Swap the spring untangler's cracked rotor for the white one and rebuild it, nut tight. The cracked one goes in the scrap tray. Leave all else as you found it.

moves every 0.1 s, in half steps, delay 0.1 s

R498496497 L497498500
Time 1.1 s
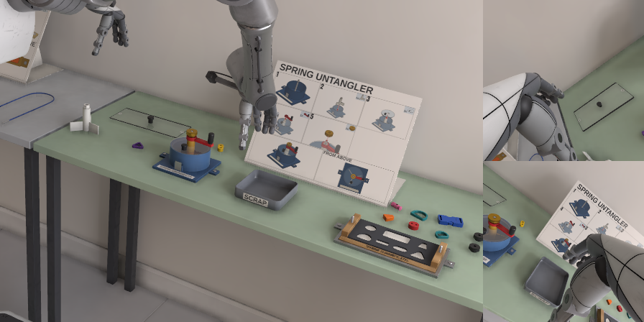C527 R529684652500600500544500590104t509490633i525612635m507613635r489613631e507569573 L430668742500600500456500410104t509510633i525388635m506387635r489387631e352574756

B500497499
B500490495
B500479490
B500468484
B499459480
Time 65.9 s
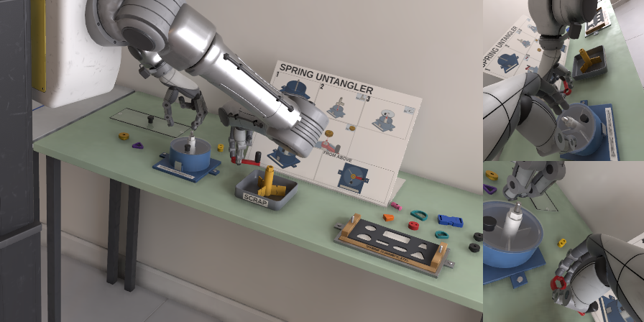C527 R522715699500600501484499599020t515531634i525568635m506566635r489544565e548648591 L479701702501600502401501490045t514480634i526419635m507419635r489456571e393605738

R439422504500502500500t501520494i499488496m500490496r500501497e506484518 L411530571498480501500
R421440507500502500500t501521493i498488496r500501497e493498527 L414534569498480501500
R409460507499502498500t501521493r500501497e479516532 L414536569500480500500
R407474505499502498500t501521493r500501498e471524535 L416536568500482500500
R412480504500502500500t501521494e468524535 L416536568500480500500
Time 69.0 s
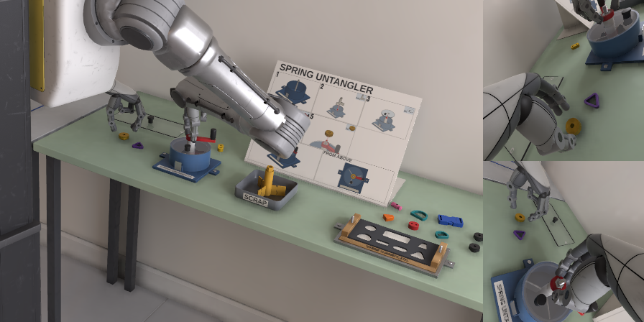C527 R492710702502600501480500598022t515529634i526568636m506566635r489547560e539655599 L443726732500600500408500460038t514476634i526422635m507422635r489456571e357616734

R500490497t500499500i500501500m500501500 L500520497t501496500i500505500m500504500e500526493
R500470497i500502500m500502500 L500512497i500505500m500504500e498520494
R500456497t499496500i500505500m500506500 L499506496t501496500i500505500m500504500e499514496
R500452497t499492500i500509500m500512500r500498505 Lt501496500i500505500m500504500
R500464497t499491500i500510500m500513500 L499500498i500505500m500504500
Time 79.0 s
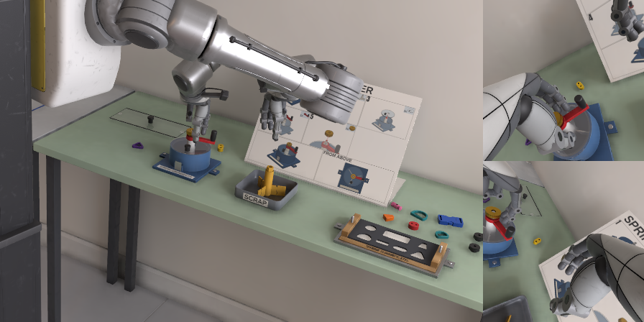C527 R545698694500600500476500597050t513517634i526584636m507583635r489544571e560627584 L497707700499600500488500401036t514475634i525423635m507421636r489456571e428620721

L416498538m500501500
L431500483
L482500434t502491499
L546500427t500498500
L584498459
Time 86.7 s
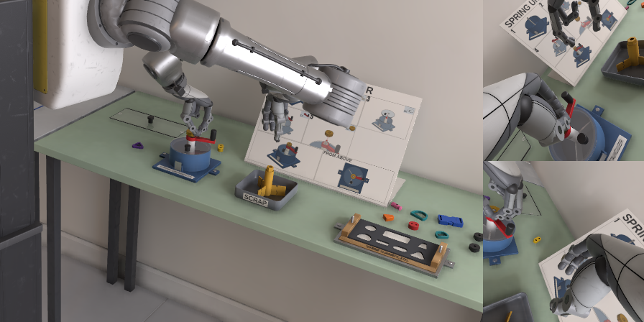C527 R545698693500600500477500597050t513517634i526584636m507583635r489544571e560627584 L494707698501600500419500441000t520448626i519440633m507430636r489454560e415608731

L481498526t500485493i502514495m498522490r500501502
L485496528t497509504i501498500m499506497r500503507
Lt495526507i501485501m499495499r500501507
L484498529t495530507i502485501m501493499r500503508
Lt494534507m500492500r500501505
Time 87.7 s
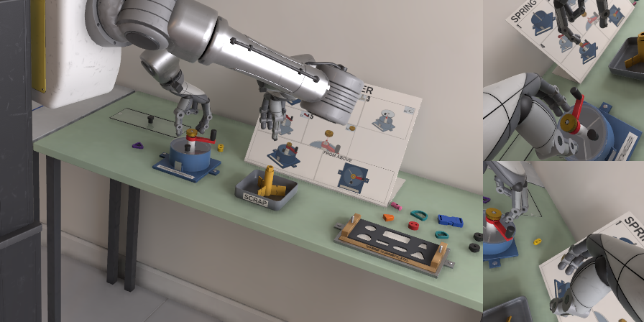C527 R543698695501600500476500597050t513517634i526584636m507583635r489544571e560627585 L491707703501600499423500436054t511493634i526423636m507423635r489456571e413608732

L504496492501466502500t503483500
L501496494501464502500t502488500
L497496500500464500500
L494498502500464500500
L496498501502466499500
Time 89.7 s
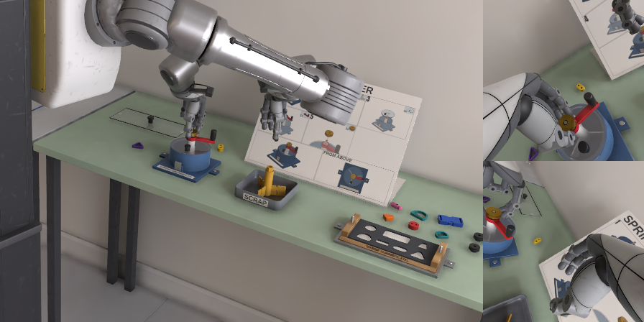C527 R544698694500600500476500597050t513517634i526584636m507583635r489544571e560627585 L492707702500600500472500404025t515474634i526433636m507432636r489456571e422619725

L495500494t503469490i497516494m499513494r500500498
Lt506453478i495526489m498522488r500500497
L495498494t507450473i495529486m498525486r500500497
Lt507450473i497532485m501525486r500500497
L494498495t506451474m503523488r500500497
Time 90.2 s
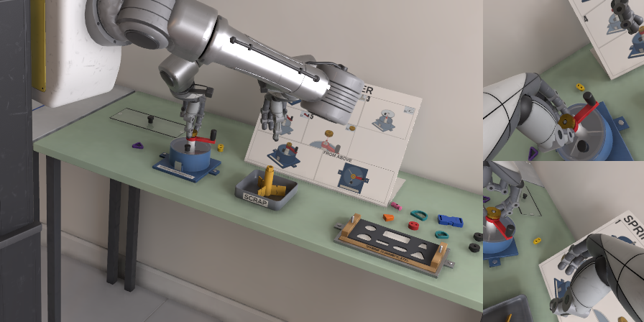C527 R544698694500600500476500597050t513517634i526584636m507583635r489544571e560627584 L492707702500600500472500404020t515469633i523431636m505435634r489456568e422619725

L497498492500506500500t506452474i496533485r500500497
L497498492500544500500t506452474r500499497
L496498495498586501500t505452474m501523487r500499497
L495498496498608501500t505453474i495534484r500499497
L497498492497606500500t505452474m501520489r500499497
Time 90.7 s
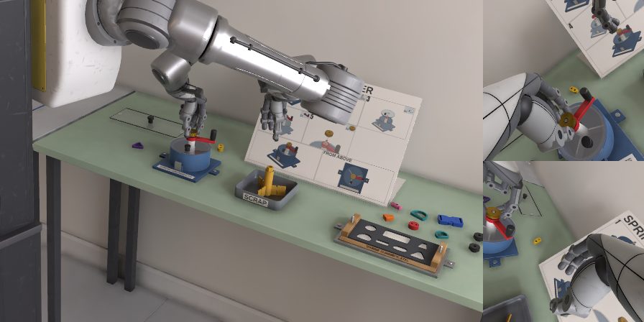C527 R544698694500600500476500597050t513517634i526584636m507583635r489544571e560627585 L491708702499600501438500421017t516468633i526430637m505439633r489455563e416611730

L501496487496570498500t505453474i494536482m500512493
L504496482496530498500t504456475i495539480m500499501r500499499
L504496482t503459478i495539482m500501500r500499499
Lt503458477
Lt501468486i496531488
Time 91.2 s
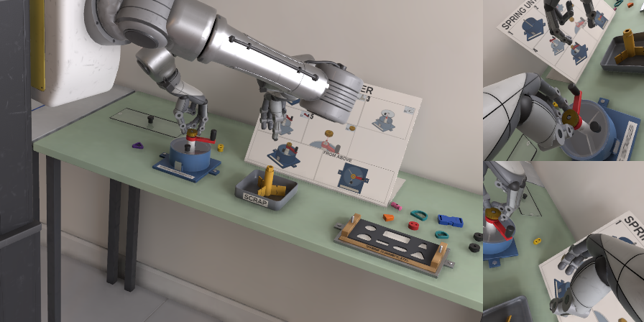C527 R544698694500600500476500597050t513517634i526584636m507583635r489544571e560627584 L490707703500600501412501452007t516464633i525428637m506454625r489454560e411606733

L508494487t500488496i500511497m500499500
L512494489t500500499i500499500r500501501
Lt500500499m500498501
L509492489i499498500m500496501
L509492489500502500500t500498500
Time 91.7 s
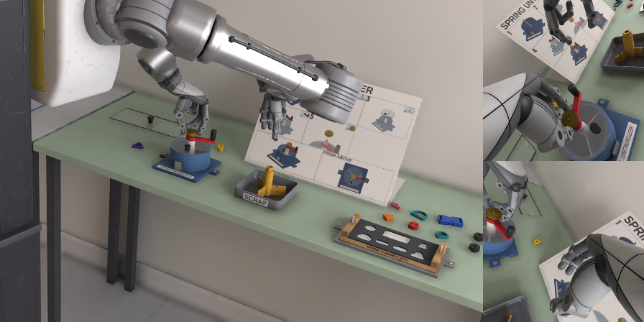C527 R544698694501600500476500597050t513517634i526584636m507583635r489544571e560627584 L491707703500600500412500452011t516468633i526426637m505455624r489455561e412605733

Lt500500499i500497500m500493502
Lt499504500i500496499m501481507r500501503
L509492489499500498500t499509501i500495499m502467511r500501506
L510492490499486498500i500498499m503460513r500502507
L502500496500472500500t499504501i500500499m503463509r500501506
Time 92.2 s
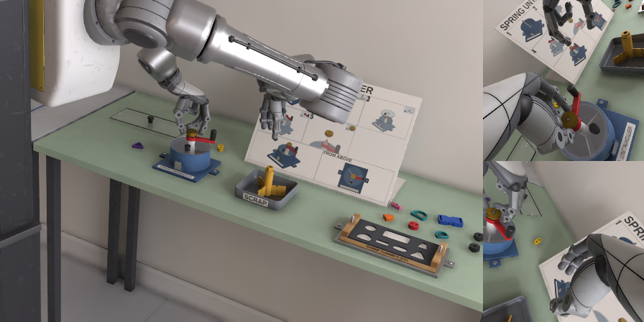C527 R544698694501600500477500597050t513517634i526584636m507583635r489544571e560627584 L492706702501600500412500452028t515474633i526422636m506438628r489456565e413605733

L499506498500464500500i500502499m502469507r500500504
L497500500500462500500t500499500m499499501r500500503
L496496498500462500500m498513500
L496496498500464500500m499516499
L496498498501464502500
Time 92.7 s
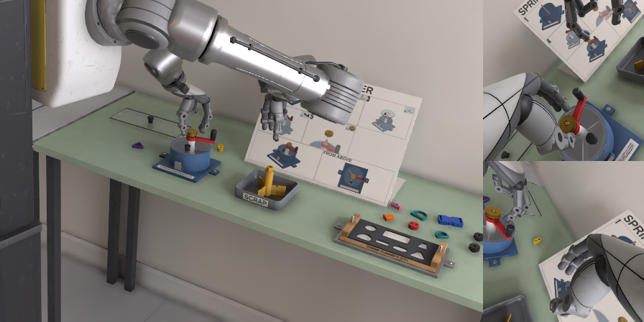C527 R544698694500600500476500597050t513517634i526584636m507583635r489544571e560627584 L492707702500600499433500426039t514476634i526423635m507418636r489457571e416612730

L499498498501464502500
L498498501503462500500
L497498500502462499500
L497496500500464500500
L496498498500464500500
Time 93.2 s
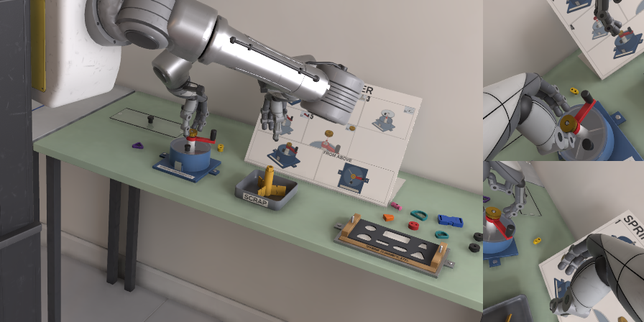C527 R544698694500600500476500597050t513517634i526584636m507583635r489544571e560627585 L492706702500600500461500408036t514476634i526423635m507423635r489457571e421617726

L497498500500462500500
L497498500501464502500
L497498500501464502500
L499498498500466500500
L497498500500478500500
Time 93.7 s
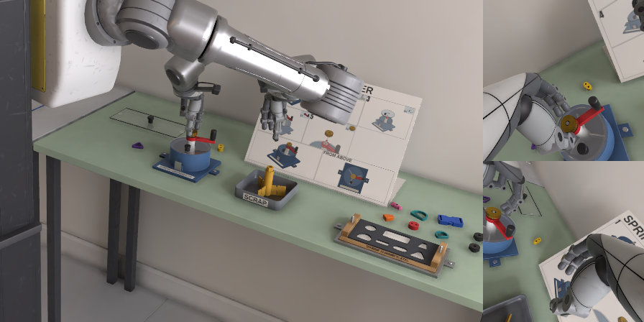C527 R544698694500600500476500597050t513517634i526584636m507583635r489544571e560627584 L492706702500600500493500400036t514476634i526423635m507423635r489457571e426622722

hold
hold
L497502500t500501500i500501500m500502500
L498504501t500497500i500504500m500505500
L498504501
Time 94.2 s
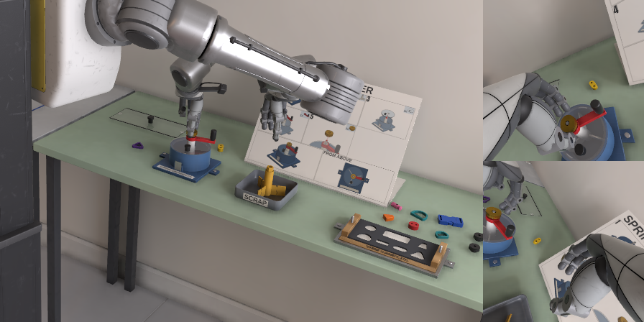C527 R544698694500600500476500597050t513517634i526584636m507583635r489544571e560627584 L492707702500600500500500400036t514476634i526424635m507424635r489457571e426622721

L498502501i500504500m500505500
Lt500497500i500504500m500505500
L497500500t500501500i500504500m500505500
L498500497i500504500m500505500
Li500504500m499500500
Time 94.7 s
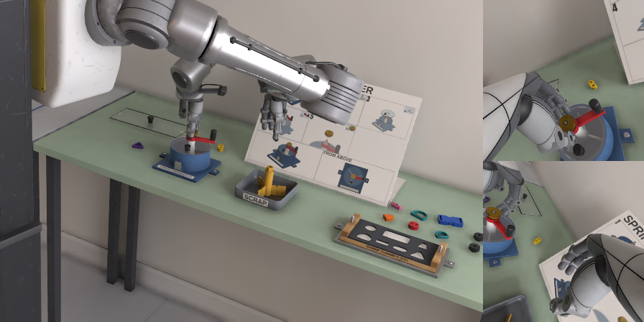C527 R544698694500600500476500597050t513517634i526584636m507583635r489544571e560627584 L492707702500600500500500400027t515474634i526430635m507432636r489457571e426623721

L496498495i500504500
L497498492t501490499i499504499m499506498
L497498492t503470491i498514495m499516493r500499497
L497498492t506454479i496523490m499525487r500500497
L499498491t506453475i496527488m499527485r500500497
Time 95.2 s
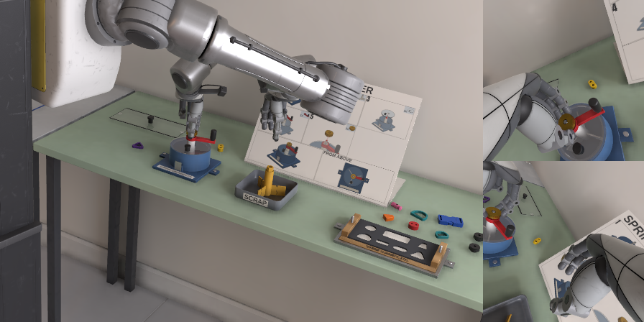C527 R544698694500600500476500597050t513517634i526584636m507583635r489544571e560627584 L492707701500600500500500400021t515469633i526431636m506432636r489456570e427623721

L497498490500506500500t506453474i495529487m499529484r500500497
L497498492500544500500t506454475i493527488m498530484r500500497
L494498495500586500500t506455476i489522490m498532483r500500497e459458539
L489498495497608500500t506455475i493526488r500499497e441450548
L485498496497604500500t506454475i498529487r500499497e441444545
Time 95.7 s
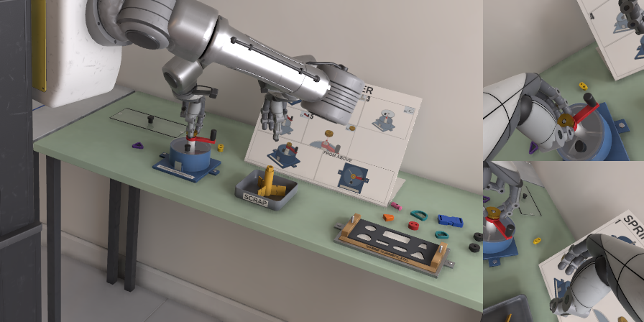C527 R545698694500600500477500597050t513517634i526584636m507583635r489544571e560627584 L492707701500600501461501408021t516467633i521431635m506430636r489456565e421616727

L487498495497568500500t506454475i501531487r500499497e459462529
L486498498498528501500t506454474i500528488m498532483r500499497
Lt507454474
Lt507454474r500499499
L489498498t504463484i504526490m500524489
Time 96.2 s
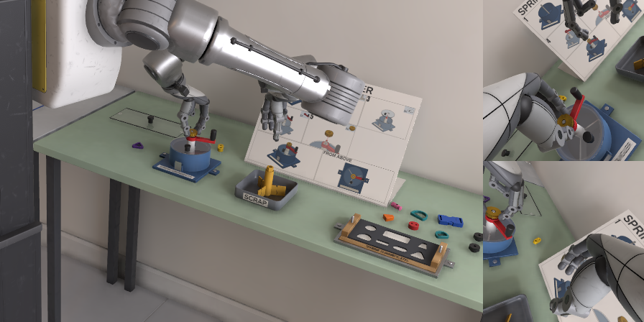C527 R545698694500600500477500597050t513517634i526584636m507583635r489544571e560627584 L492707701500600501429501430021t516467633i518430636m506430637r489454561e416611730

L492496503t501486496i502510498m501509497
L497494507t500501500i499500500m499500500r500501500
Li496499500m499499500
L498496504i498499500m499499500
L498498504t500499499m500498499
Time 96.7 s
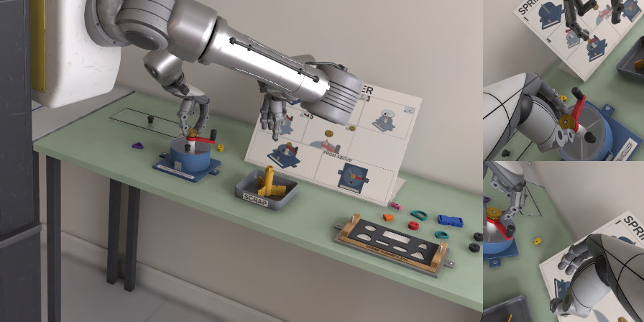C527 R544698694500600500476500597050t513517634i526584636m507583635r489544571e560627584 L492707701500600500428500430026t515471634i520428636m506429637r489455561e416610731

Lt500501499i499497499m500497499
Lt499504499i501494499m500493499r500501503
Lt499504500i502494499r500501506
L497498500500488500500t499504501i504497500m501497500r500500507
L496496498500474500500t500501501r500501506
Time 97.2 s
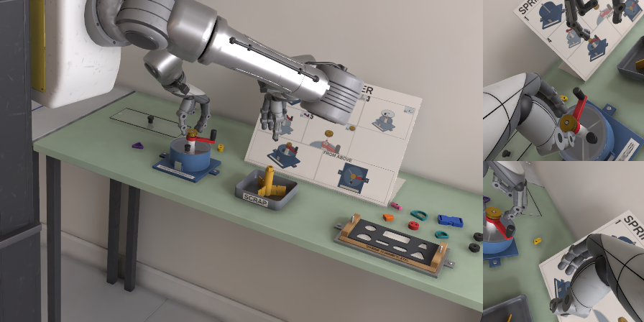C527 R544698694500600500476500597050t513517634i526584636m507583635r489544571e560627585 L492707702500600500431500428038t514476633i521422635m506422636r489456566e416610730

L498496497500466500500i504501501m501501500r500501505
L499498498502466499500i503501500
L497498500502466499500t500499500r500500502
L496498498500468500500
L497498500500468500500
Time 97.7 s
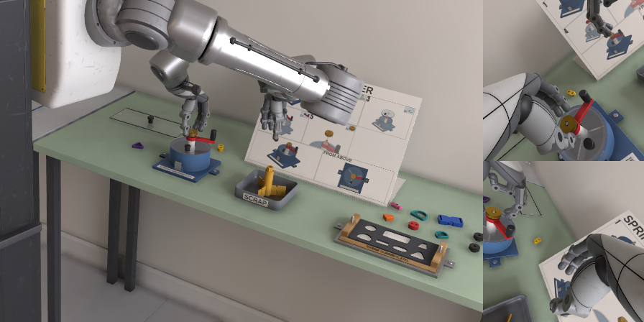C527 R544698694500600500476500597050t513517634i526584636m507583635r489544571e560627584 L492706702500600500453500412036t514476634i526423635m507423636r489457571e420615727

L497498500500466500500
L496498498501466502500
L497498500501468502500
L497498500500480500500
L497498500
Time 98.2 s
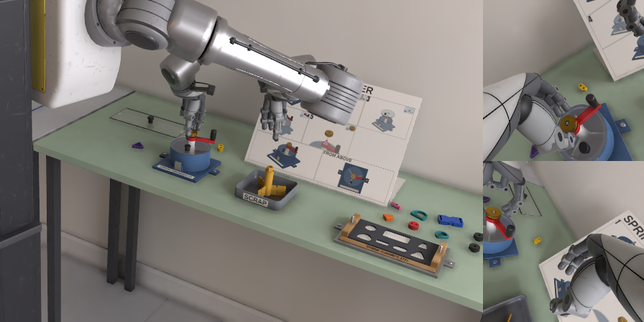C527 R544698694500600500476500597050t513517634i526584636m507583635r489544571e560627584 L492706702500600500480500402036t514475634i526423635m507423636r489457571e424619724

hold
hold
hold
hold
L500498500
hold
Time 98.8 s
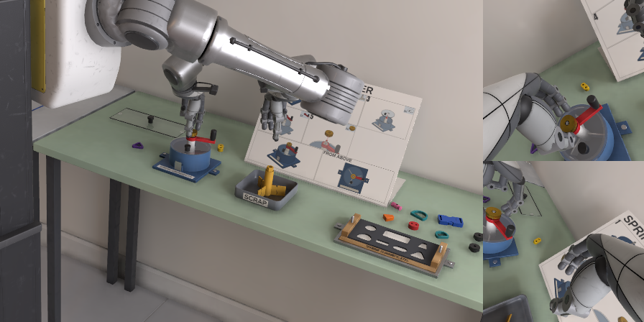C527 R544698694500600500476500597050t513517634i526584636m507583635r489544571e560627584 L492706702500600500481500402036t514475634i526423635m507423636r489457571e424619724

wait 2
L497500500t500498500i500503500m500505499
L497504500t501496500i500505500m500506499
L497504500m500506499
L497504500t501497500i500505500m500505500
Lt500502500i500505500m500504500
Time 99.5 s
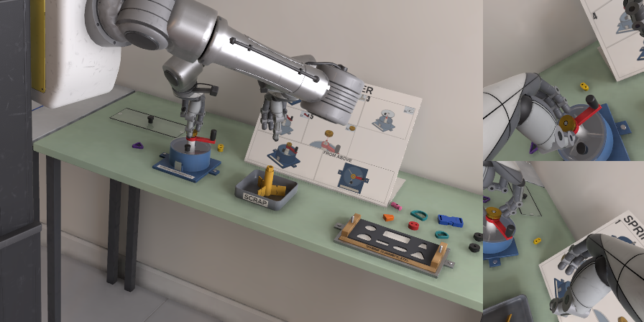C527 R544698694500600500476500597050t513517634i526584636m507583635r489544571e560627584 L492707702500600500481500402028t515473634i526428635m507429635r489457571e424619724

Li500505500m500504500
L496500498i500505500m500499500
L496500495i500505500
Lt501491498i499504498m499505498
L496498495t503470491i497514494m499516494r500499497
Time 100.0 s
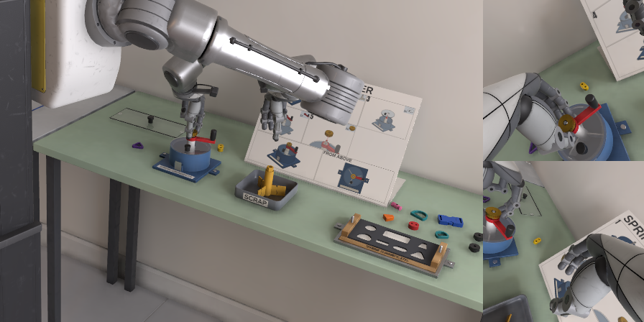C527 R544698694500600500476500597050t513517634i526584636m507583635r489544571e560627584 L492707702500600500481500402027t514475634i526433636m507430635r489457571e424620724

L495498494t506454479i495524489m499524488r500500497
Lt506452475i495527488m499526486r500500497
Lt506453475r500500497
L497496492500508500500t506453475m495527486r500500497
L496498495500544500500t506455476i491523489r500500497
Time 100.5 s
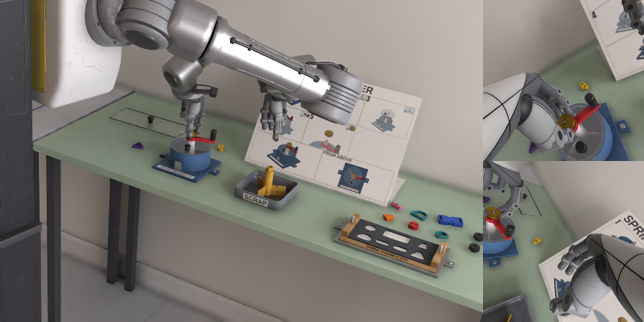C527 R544698694500600500476500597050t513517634i526584636m507583635r489544571e560627584 L492708701500600500479500402017t516467633i531436634m504432635r489456566e424620724

L496498498500584500500t506456476r500499497
L496496501500606500500t505457477m501528485r500499497
L496496501500604500500t505457477m501529484r500499497
L494496502499570498500t505458477i489518491m502531482r500499497
Lt505458477
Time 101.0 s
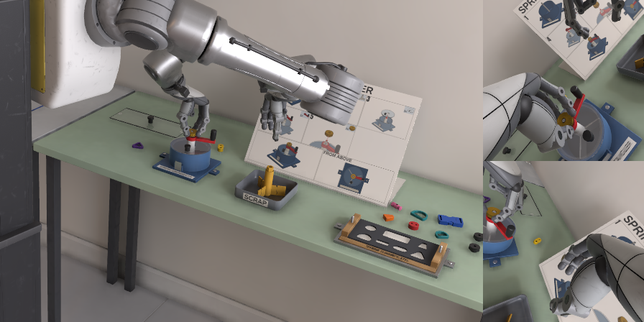C527 R544698694500600500477500597050t513517634i526584636m507583635r489544571e560627584 L492708700500600501420501441014t516466632i532441633m505429636r489455562e415607731

Lt505458477m500533481r500499499
Lt505458478r500499499
L493496507t503468486i495514494m501526487
L495498511t501488496i498505498m501510496
L498498514t500501500i501500500m501500500r500501501
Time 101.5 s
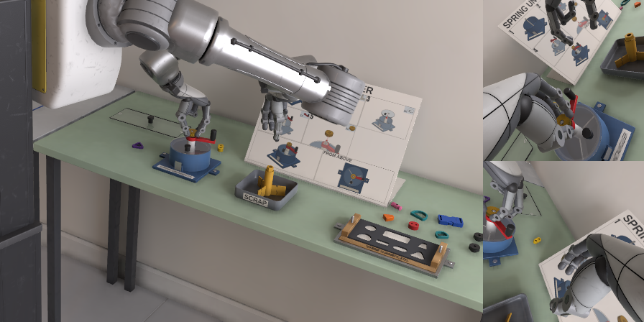C527 R544698694500600500477500597050t513517634i526584636m507583635r489544571e560627584 L492707700501600500416501446015t516465632i527440633m500430636r489454560e415607732

L499498516i501499500m503498501
L498494514t500500499m501499500
L495470511t500498499i499500499m501499500
L487444509t500499499i499499499m501497500
L454440511t499503500i499492499m501494499r500501503
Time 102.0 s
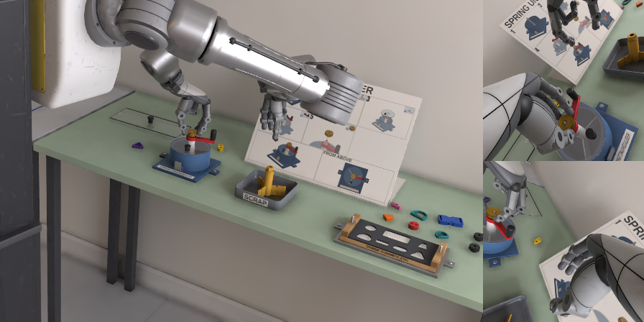C527 R544698694500600500476500597050t513517634i526584636m507583635r489544571e560627585 L492704702500600500416501445021t516469632i528437634m504427636r489455561e413602733

L419454514t498509501i499486501m502492499r500501506
L399472521t498511502i499484502m502490499r500502507
L393484523t498511502i498486502m502490500r500501506
L393490523t498510501i499488501m501491500r500500504
L395492521498498501500m501495500r500500503
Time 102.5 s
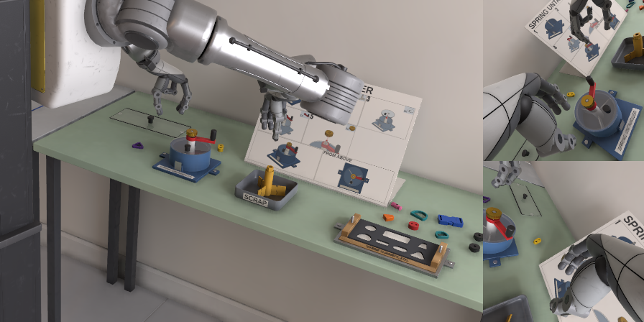C527 R544698694500600500476500597050t513517634i526584636m507583635r489544571e560627584 L470695706501600501416501445050t513482634i526417635m506414635r489457569e391594739

L399492521m500498500
L410494518i499499500
L435494512
L460496506
L482498503
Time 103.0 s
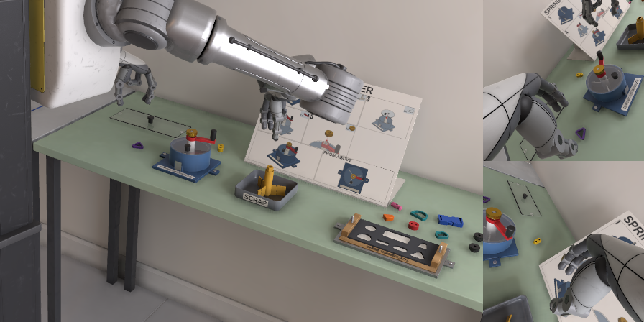C527 R544698694500600500476500597050t513517634i526584636m507583635r489544571e560627584 L449693711501600500417501445059t512487634i525412635m506411635r489457571e370590739

hold
hold
hold
L498498497
hold
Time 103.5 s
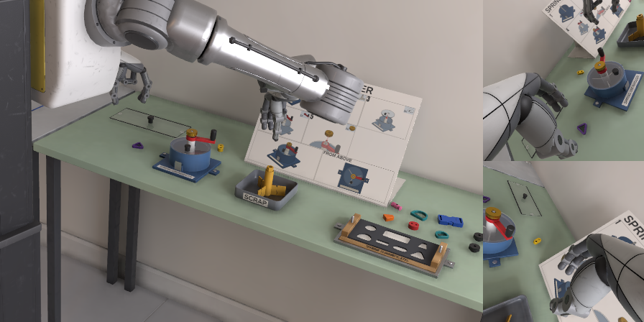C527 R544698694500600500476500597050t513517634i526584636m507583635r489544571e560627585 L448693711500600500417500445059t512487634i525412635m506411635r489457571e370590739

hold
hold
hold
hold
hold
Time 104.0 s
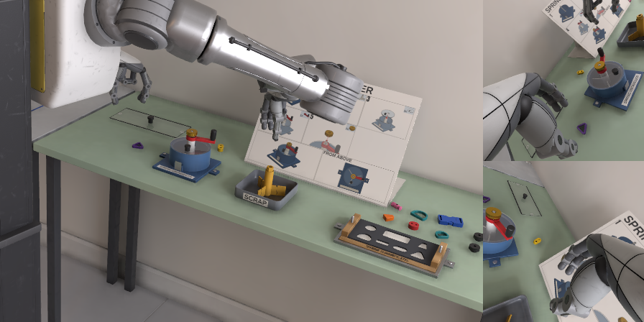C527 R544698694500600500476500597050t513517634i526584636m507583635r489544571e560627585 L447693711500600500417500445059t512487634i525412635m506411635r489457571e370590739

hold
hold
hold
hold
hold
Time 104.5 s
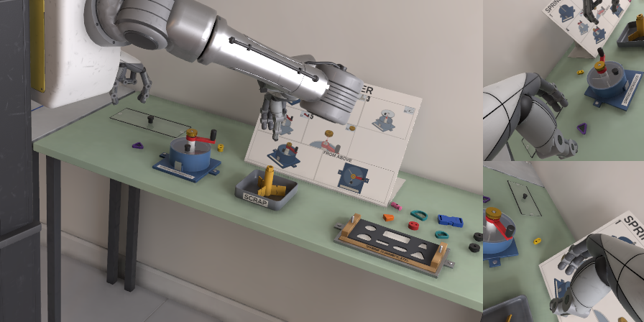C527 R544698694500600500476500597050t513517634i526584636m507583635r489544571e560627585 L447693711500600500417500445059t512487634i525412635m506411635r489457571e370590739

done
